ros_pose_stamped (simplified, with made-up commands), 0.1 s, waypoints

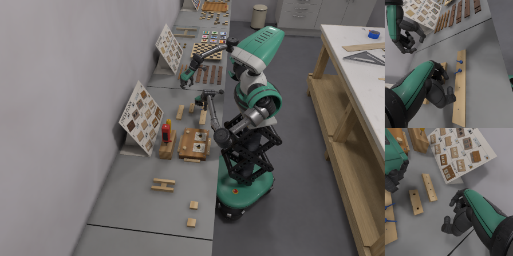R 390 -300 995, 1 -1 -100, 90 43 0, 16, tips 17 25 107, 17 69 108, 6 43 74, -10 41 66, -22 39 60. L 308 -125 935, 0 1 -100, -20 98 1, 11, tips 17 -28 106, 17 -65 108, 6 -44 74, -10 -40 66, -21 -39 60. Base. Camera 661 1355 2155, -14 -72 -68, -98 18 1
right_pose: {position: {x: 0.3901, y: -0.2996, z: 0.9945}, orientation: {x: 0.536, y: 0.844, z: -0.004, w: 0.006}}
right_gripper: {position: 0.0164}
right_thumb: {thumb_x: 0.0166, thumb_y: 0.0248, thumb_z: 0.1067}
right_index: {index_x: 0.0173, index_y: 0.0692, index_z: 0.1077}
right_middle: {middle_x: 0.0065, middle_y: 0.0432, middle_z: 0.0738}
right_ring: {ring_x: -0.0096, ring_y: 0.0406, ring_z: 0.0657}
right_little: {little_x: -0.0216, little_y: 0.0394, little_z: 0.0597}
left_pose: {position: {x: 0.3082, y: -0.1254, z: 0.9347}, orientation: {x: -0.103, y: 0.995, z: 0.006, w: 0.001}}
left_gripper: {position: 0.0109}
left_thumb: {thumb_x: 0.0172, thumb_y: -0.0284, thumb_z: 0.1061}
left_index: {index_x: 0.0175, index_y: -0.0649, index_z: 0.1078}
left_middle: {middle_x: 0.0063, middle_y: -0.0436, middle_z: 0.0740}
left_ring: {ring_x: -0.0098, ring_y: -0.0402, ring_z: 0.0662}
left_little: {little_x: -0.0215, little_y: -0.0391, little_z: 0.0596}
base: {forward: 0.0000, left: 0.0000, turn_left: 0.000}

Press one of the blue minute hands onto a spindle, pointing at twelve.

right_pose: {position: {x: 0.3900, y: -0.2997, z: 0.9949}, orientation: {x: 0.536, y: 0.844, z: -0.004, w: 0.006}}
right_gripper: {position: 0.0163}
right_thumb: {thumb_x: 0.0166, thumb_y: 0.0249, thumb_z: 0.1067}
right_index: {index_x: 0.0172, index_y: 0.0693, index_z: 0.1077}
right_middle: {middle_x: 0.0065, middle_y: 0.0440, middle_z: 0.0731}
right_ring: {ring_x: -0.0096, ring_y: 0.0404, ring_z: 0.0651}
right_little: {little_x: -0.0214, little_y: 0.0394, little_z: 0.0598}
left_pose: {position: {x: 0.3001, y: -0.1557, z: 0.9225}, orientation: {x: -0.095, y: 0.995, z: -0.006, w: 0.003}}
left_gripper: {position: 0.0115}
left_thumb: {thumb_x: 0.0172, thumb_y: -0.0282, thumb_z: 0.1059}
left_index: {index_x: 0.0174, index_y: -0.0648, index_z: 0.1075}
left_middle: {middle_x: 0.0062, middle_y: -0.0440, middle_z: 0.0733}
left_little: {little_x: -0.0213, little_y: -0.0391, little_z: 0.0596}
base: {forward: 0.0000, left: 0.0002, turn_left: 0.000}
